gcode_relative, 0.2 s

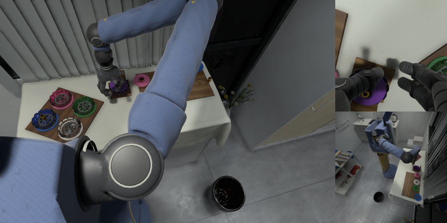R 632 -127 1030, -1 2 -100, -38 92 2, 25, tips 0 -25 177, 15 23 178, -15 23 178. Base. Camera -48 -267 1908, 50 -14 -86, -16 -99 7

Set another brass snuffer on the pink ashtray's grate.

G91 G1 X13.3 Y-57.6 Z-2.1 A-0.2 B-0.2 C0.1 S25.3
